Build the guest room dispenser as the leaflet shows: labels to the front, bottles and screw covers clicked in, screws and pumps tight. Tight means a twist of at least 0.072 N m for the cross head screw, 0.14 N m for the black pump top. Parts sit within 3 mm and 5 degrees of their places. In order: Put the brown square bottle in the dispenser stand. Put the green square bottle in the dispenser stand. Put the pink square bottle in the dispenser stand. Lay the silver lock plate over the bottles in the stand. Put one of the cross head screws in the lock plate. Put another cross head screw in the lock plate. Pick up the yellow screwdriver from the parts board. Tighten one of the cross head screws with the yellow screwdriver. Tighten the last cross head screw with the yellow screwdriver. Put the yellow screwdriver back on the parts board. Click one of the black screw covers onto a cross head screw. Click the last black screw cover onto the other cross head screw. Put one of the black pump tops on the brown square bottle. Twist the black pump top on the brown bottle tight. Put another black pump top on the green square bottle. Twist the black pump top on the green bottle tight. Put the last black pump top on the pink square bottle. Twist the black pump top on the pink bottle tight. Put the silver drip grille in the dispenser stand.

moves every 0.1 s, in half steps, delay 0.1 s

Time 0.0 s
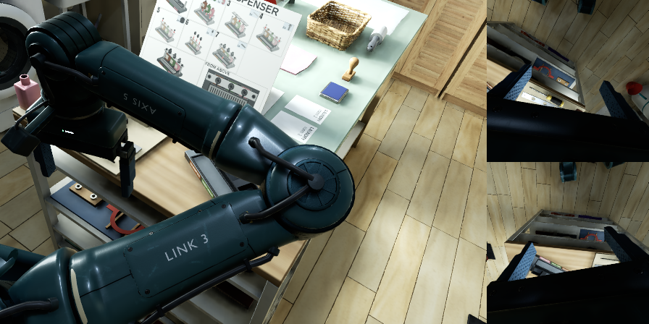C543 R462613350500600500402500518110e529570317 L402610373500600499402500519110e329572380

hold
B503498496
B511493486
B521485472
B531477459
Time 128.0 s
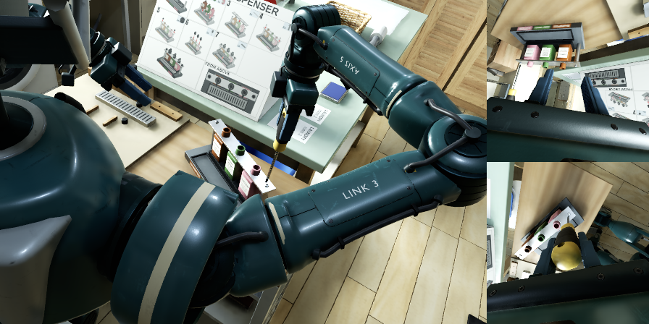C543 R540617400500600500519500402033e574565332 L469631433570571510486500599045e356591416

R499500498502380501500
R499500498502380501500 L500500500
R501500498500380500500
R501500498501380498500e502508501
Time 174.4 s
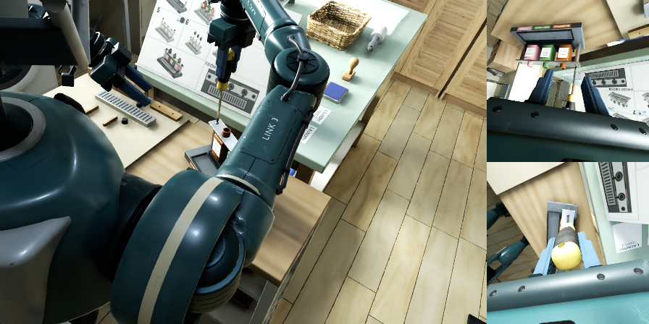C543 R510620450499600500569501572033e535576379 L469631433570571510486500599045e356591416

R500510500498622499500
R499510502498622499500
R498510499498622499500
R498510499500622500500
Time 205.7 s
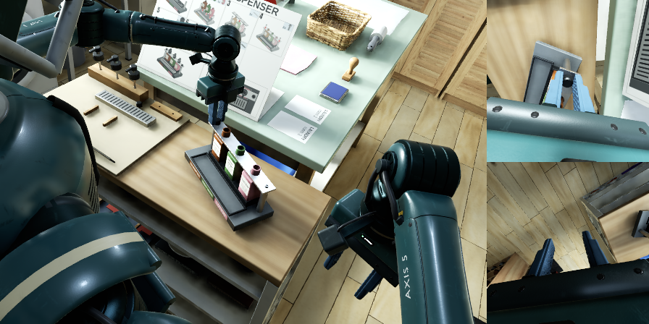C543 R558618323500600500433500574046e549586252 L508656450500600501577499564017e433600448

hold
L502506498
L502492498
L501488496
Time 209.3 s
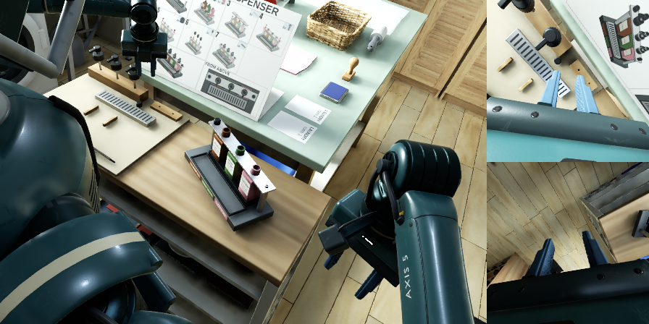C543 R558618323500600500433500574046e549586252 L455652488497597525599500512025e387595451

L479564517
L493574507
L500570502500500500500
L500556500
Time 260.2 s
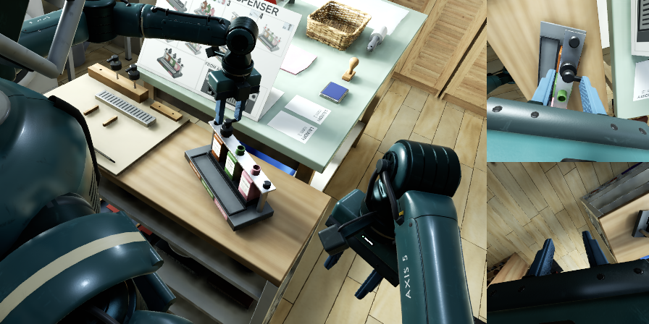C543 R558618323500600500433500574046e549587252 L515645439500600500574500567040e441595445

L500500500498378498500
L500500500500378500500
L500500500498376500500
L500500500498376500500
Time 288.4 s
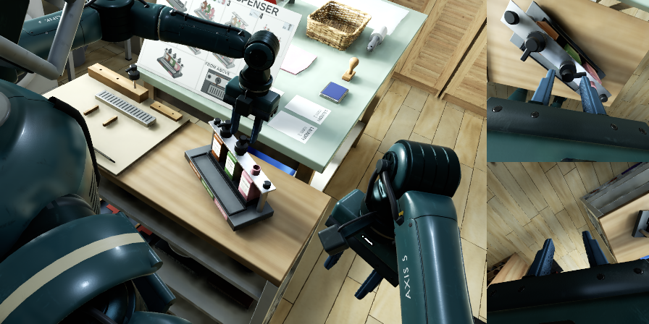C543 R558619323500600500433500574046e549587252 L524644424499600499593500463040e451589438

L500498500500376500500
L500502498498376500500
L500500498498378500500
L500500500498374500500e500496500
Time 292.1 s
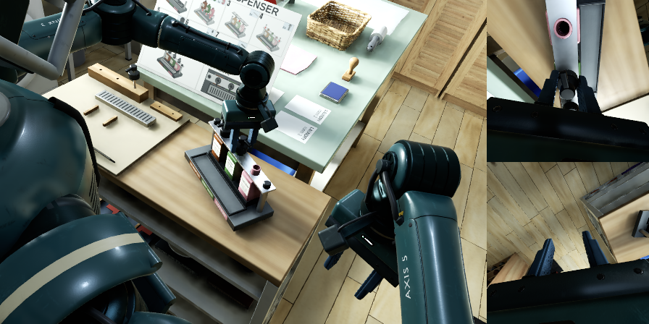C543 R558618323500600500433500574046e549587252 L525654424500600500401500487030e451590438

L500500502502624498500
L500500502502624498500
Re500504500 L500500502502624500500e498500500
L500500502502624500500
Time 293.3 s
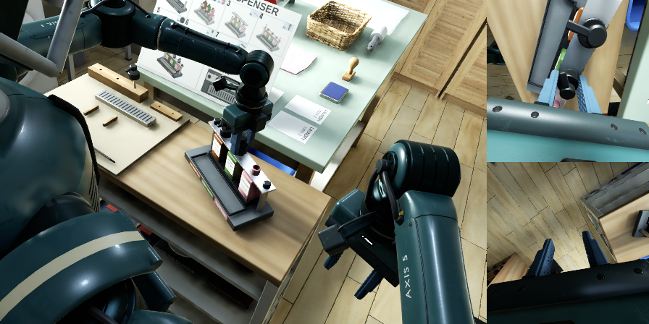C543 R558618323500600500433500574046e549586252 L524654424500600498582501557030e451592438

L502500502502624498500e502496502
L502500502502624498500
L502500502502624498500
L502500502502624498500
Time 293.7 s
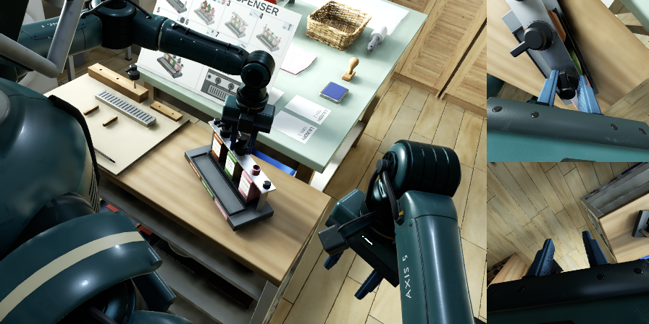C543 R558618323500600500433500574046e549586252 L525654424499600499596501473030e451592438

L502500500502624498500e500496502
L502500500502624498500
L502500500502624498500
L500500502502598500500
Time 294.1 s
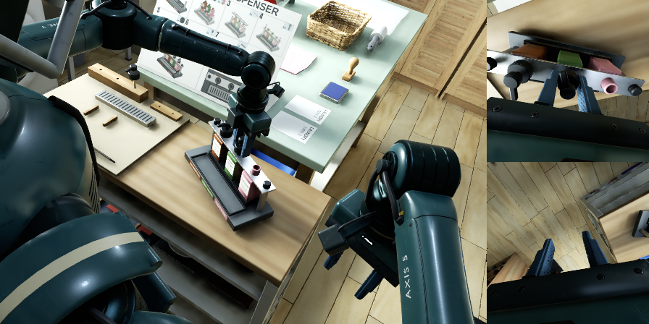C543 R558618323500600500433500574046e549586252 L525655424499600500540500408030e452593438

L500500502502550500500
hold
hold
L500500502500500500510
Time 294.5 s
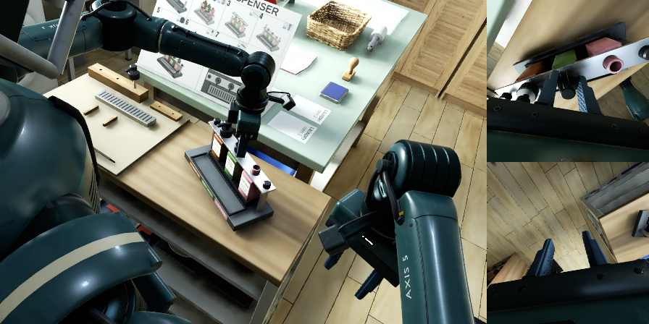C543 R558618323500600500433500574046e549586252 L525655424499600500497500400030e451593438

hold
hold
hold
hold
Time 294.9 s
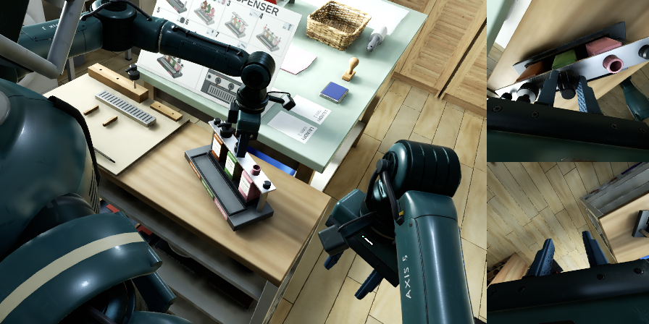C543 R558618323500600500433500574046e549586252 L525655424499600500496500400030e451594438

hold
L500500500
hold
L500496500
L500480498
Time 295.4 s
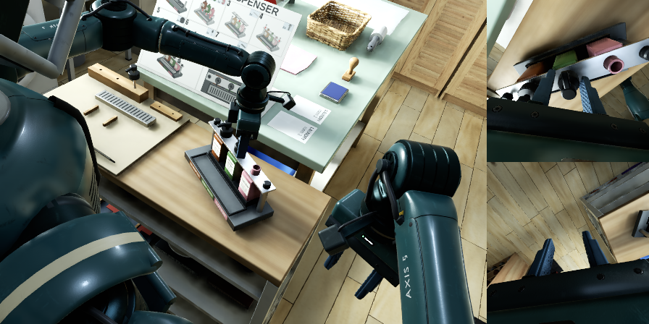C543 R558618323500600500433500574046e549586252 L525655424499600500497500400040e451593438

L500462498e498474500
L500452500
L500454500500492500500
L500472500500450500500
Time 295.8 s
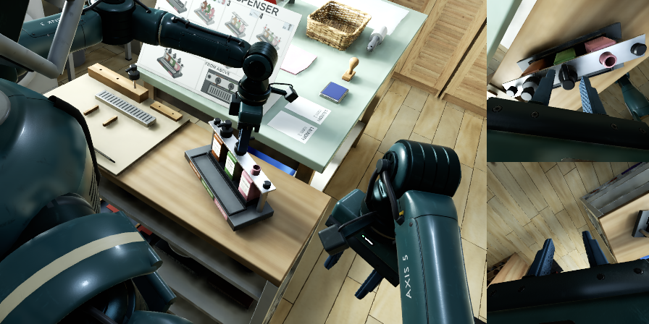C543 R558618323500600500433500574046e549586252 L525648424499600500497500400040e451589438

L500488500500406500500
L498500500498382500500e498492500
L500500500498378500500
L500500500500376500500
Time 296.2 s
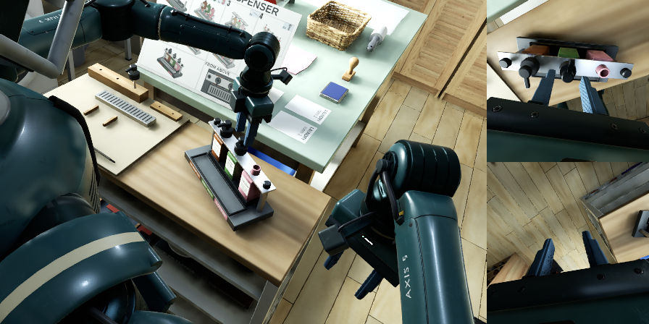C543 R558618323500600500433500574046e549586252 L525644424499600500550500413040e451587438

L500500500500376500500
L498500500498378500500e496498503
L498500500498376500500
L500502500500378500500e496494501
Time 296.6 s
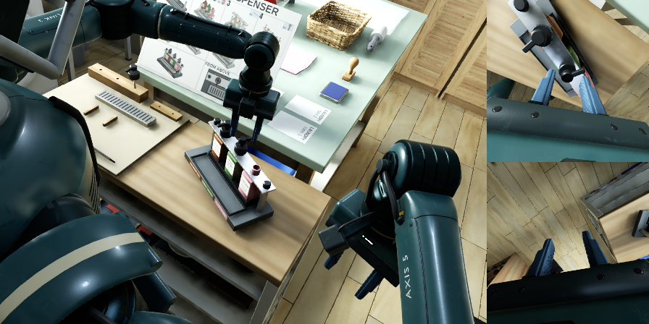C543 R558618323500600500433500574046e549586252 L525644424500600499599500484040e451587438

L500502500500378500500
L500498500498376500500e496492501
L500498500498376500500
L500500500498376500500e498492500
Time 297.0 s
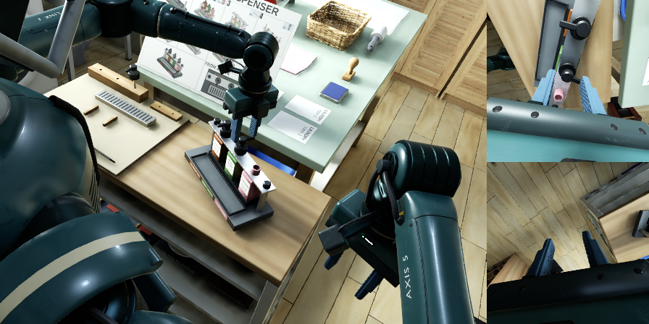C543 R558618323500600500433500574046e549586252 L525644424500600499575500566040e450586438

L500500498500376500500
L500500500500376500500
L500500500498378500500e500490498
L500500500498376498500
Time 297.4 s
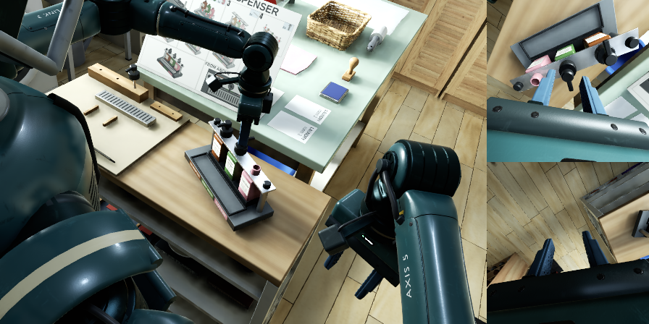C543 R558618323500600500433500574046e549586252 L524644424500600500497500600040e451585438

L500502498500384500500
L500520498500426500500
L502542500500470500500
L500550502
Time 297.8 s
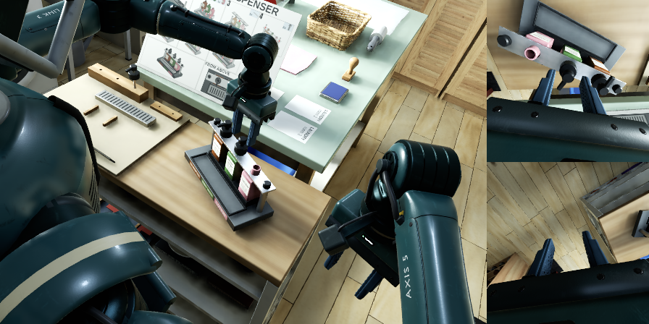C543 R558618323500600500433500574046e549586252 L525646424500600501429500571040e451584438

L500546500
L500526500
L500510498500502500460
hold
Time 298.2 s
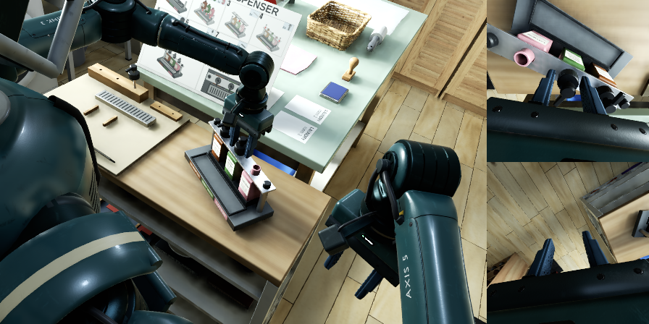C543 R558618323500600500433500574046e549586252 L525655424500600501428500569040e451589438

L500500500
hold
L502500500500508500500
L500500500500548500500e500496500
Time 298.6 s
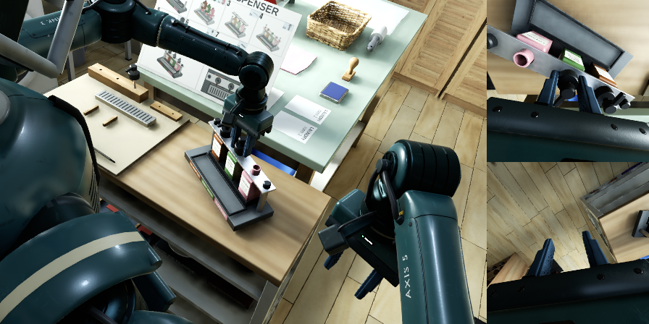C543 R558618323500600500433500574046e549586252 L524655424500600501428500570030e451589438

L500500500500594500500
L500500502500618500500
L500500502500622500500e500500500
L500500502502622500500
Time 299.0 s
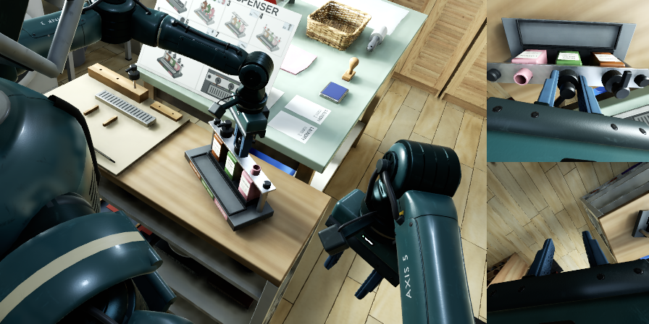C543 R558618323500600500433500574046e549586252 L524655424500600500475500597030e451590438

L500500502502624500500
L500500502502622500500
L500500502502624500500e498504500
L500500502502624500500
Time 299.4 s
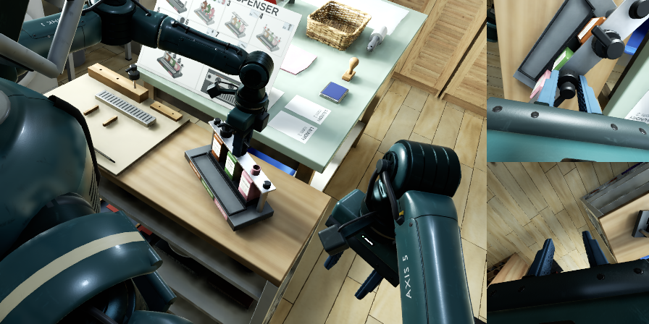C543 R558618323500600500433500574046e549586252 L524655424500600499559501581030e451591438

Re500500500 L502500502502624498500e502498500
L502500502502622498500
L502500502504622497500
L503500504504624497500e498502500
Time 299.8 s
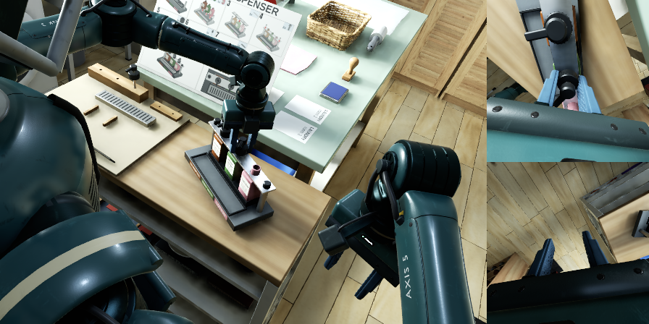C543 R558618323500600500433500574046e549586252 L524655424499600498600501506030e451591438

L502500502502624498500
Re500502500 L502500502502624498500e500498500
L502500502502622498500
L502500502502624498500
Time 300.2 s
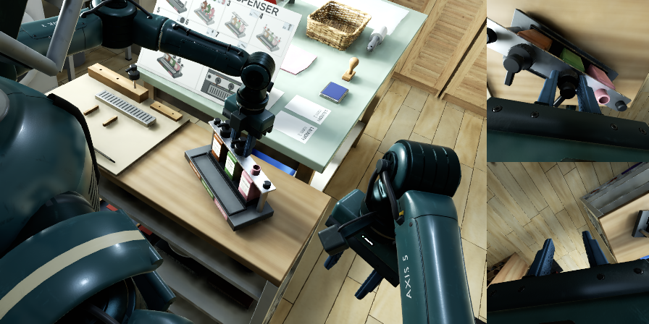C543 R558618323500600500433500574046e549586252 L524655424499600500568500427030e452592438

L502500502502616498500e500502502
L502500502502574498500
L502500502500530500500
hold
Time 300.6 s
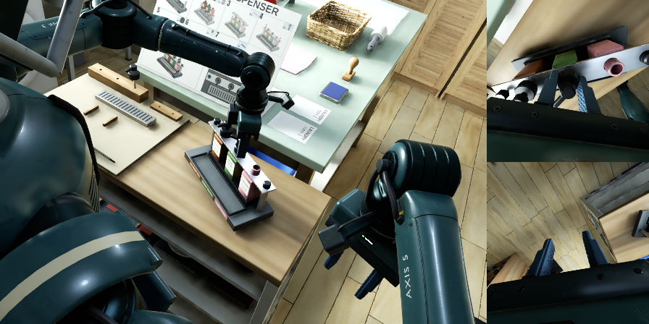C543 R558618323500600500433500574046e549586252 L525655424499600500500500400030e451592438

hold
L502500502502500498510
hold
hold
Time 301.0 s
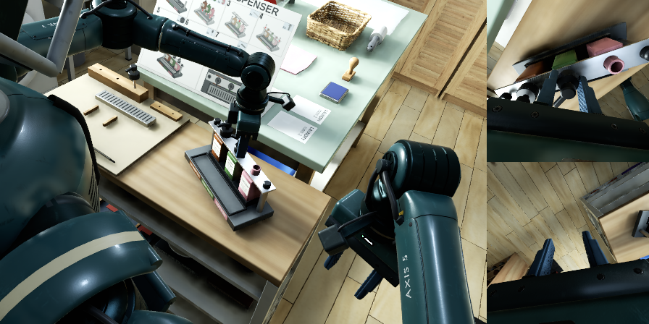C543 R558618323500600500433500574046e549586252 L525655424500600501497501400040e451592438

hold
L500496500
L500480500
L500460500
L500452498
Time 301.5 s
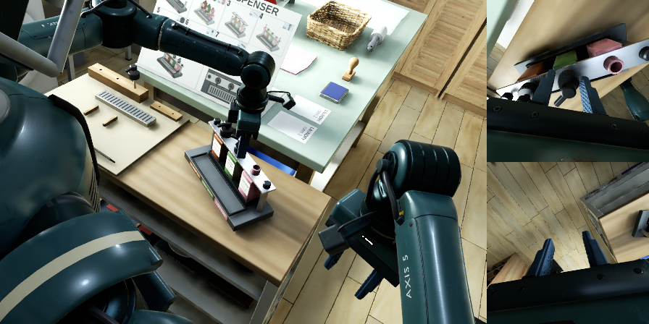C543 R558618323500600500433500574046e549586252 L525654424500600501497501400040e451591438

L500454500500492500500
L500472500498454500500e502478498
L500488500498410500500
L500500500498388500500
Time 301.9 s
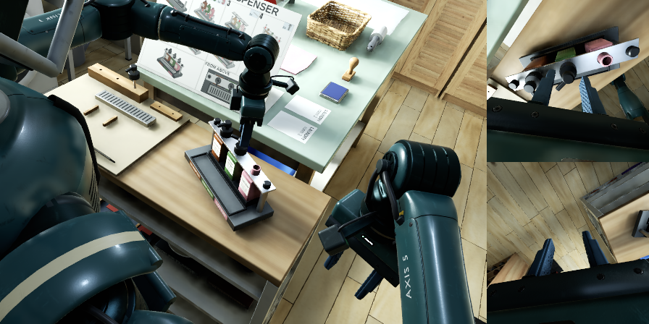C543 R558618323500600500433500574046e549586252 L525645424500600500510500400040e451587438

L500500500498384500500
L498502502498384500500e502492500
L498500500500384500500
L500498500500384500500
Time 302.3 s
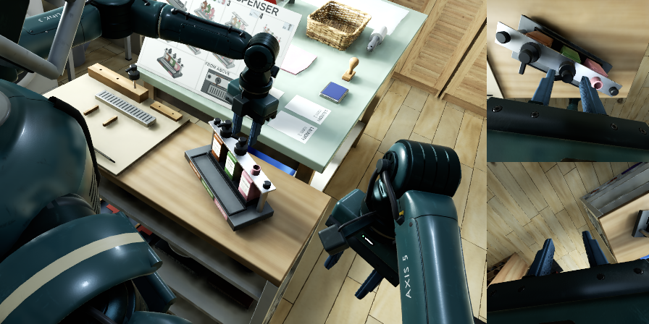C543 R558618323500600500433500574046e549586252 L525645424500600499579500439040e451586438

L500500500498382500500
L500500500498384500500e498496500
L498500500498384500500
L500500498500384500500e496492501
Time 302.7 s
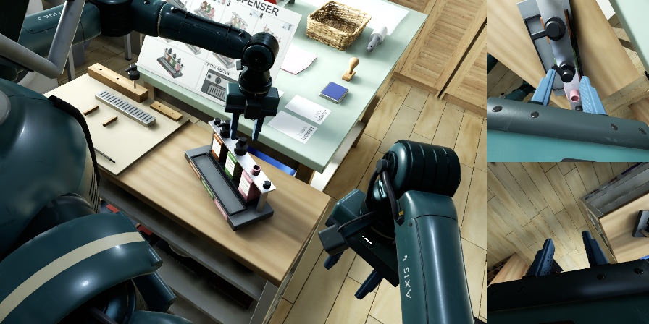C543 R558618323500600500433500574046e549586252 L525645424500600499599500517040e451585438

L500502498498382500500
L500500500498384500500e502488498
L500500500498384500500
L500498500500384500500
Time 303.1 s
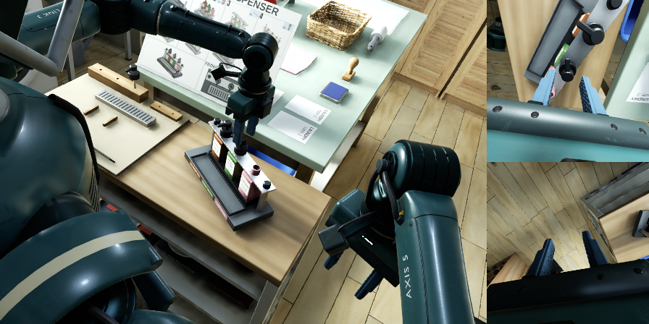C543 R558618323500600500433500574046e549586252 L525645424500600499554500584040e451584438

L500500498498386500500e502490498
L500500500498384500500
L500500500498382500500
L500500498500384500500
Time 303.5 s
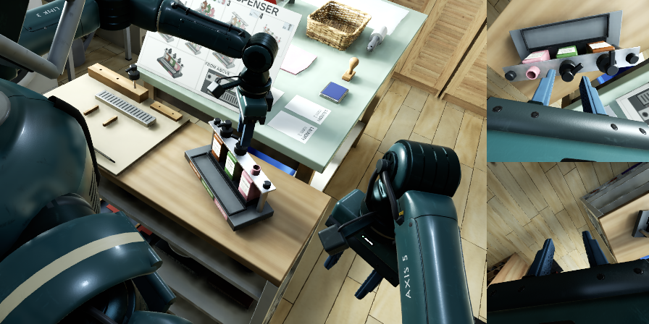C543 R558618323500600500433500574046e549586252 L525645424500600500464500593040e451582438

L500500498500384500500e502492498
L502500500500384500500
L502500500498384498500e503484495
L500502500498384498500
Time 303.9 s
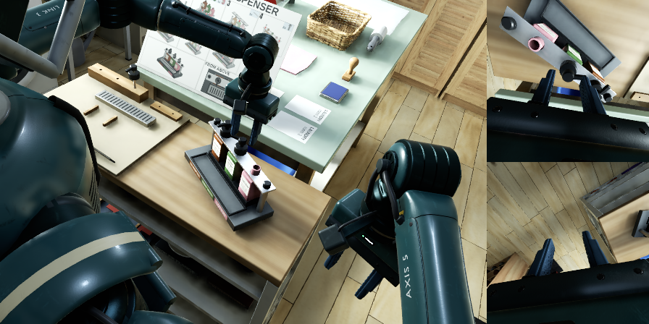C543 R558618323500600500433500574046e549586252 L525645424500600501411500545040e451581437

L500498500500384500500
L500500500498384500500
L500500502498384500500e503488495
L500500502498384500500
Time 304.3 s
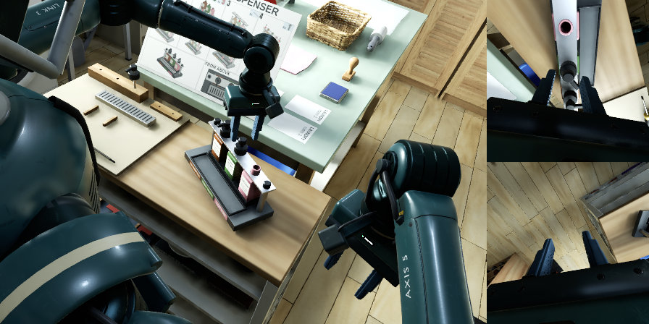C543 R558618323500600500433500574046e549586252 L525645424500600501407500464040e452579436

L500502500500392500500
L500522500500430500500
L500542500500472500500
L500550500
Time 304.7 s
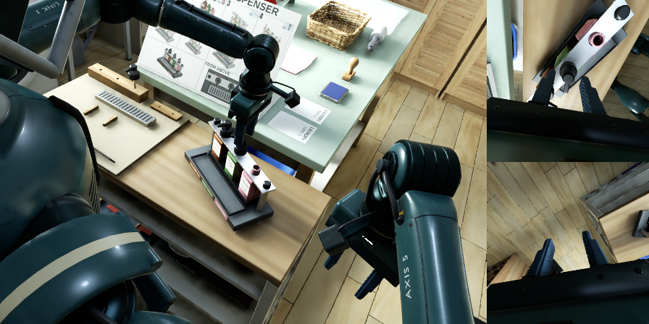C543 R558618323500600500433500574046e549586252 L525646424500600500452500412040e452578436

L500544500
L500526500
L500510500500500500460
hold
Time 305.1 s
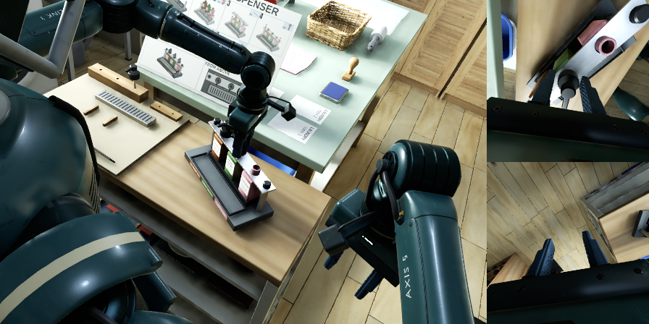C543 R558618323500600500433500574046e549586252 L525655424499600500454500411040e453582436

hold
hold
L500500502500508500500
L500500502502548500500e500498500
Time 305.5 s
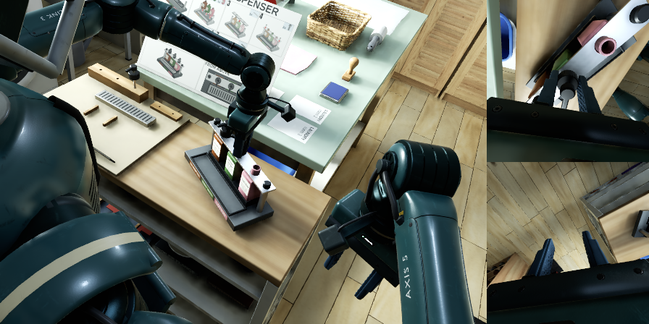C543 R558618323500600500433500574046e549586252 L525655424499600500454500411030e453583436

L500500502502590500500
L500500502502612500500e498504502
L500500502502618500500
L500500502502620500500
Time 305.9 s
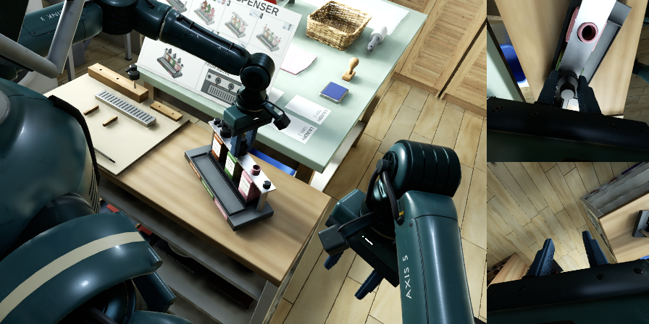C543 R558618323500600500433500574046e549586252 L525655424499600500416500447030e453583436

L500500502502620498500e497508505
L500500502502618498500
L502500502502620498500e496502503
L502500502502620498500
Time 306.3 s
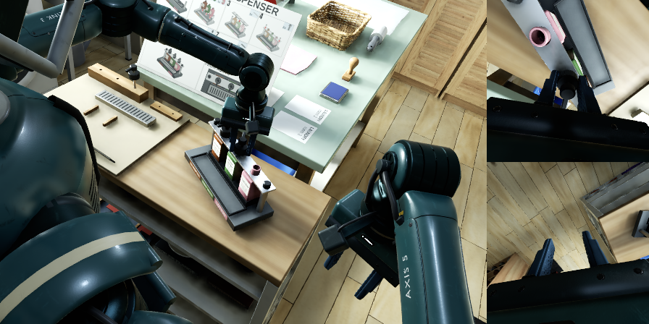C543 R558618323500600500433500574046e549586252 L524655424500600500404500529030e452585437

L502500502502620498500
L502500502502618498500e498504502
L502500502502618500500
L502500502502618500500
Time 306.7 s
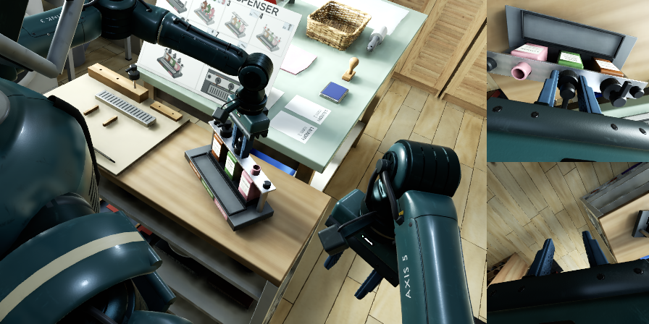C543 R558618323500600500433500574046e549586252 L524655424500600500459500591030e451586438

L502500502502620498500
L502500502502620498500e496506503
L502500502502620500500
L502500502502622500500e504498497
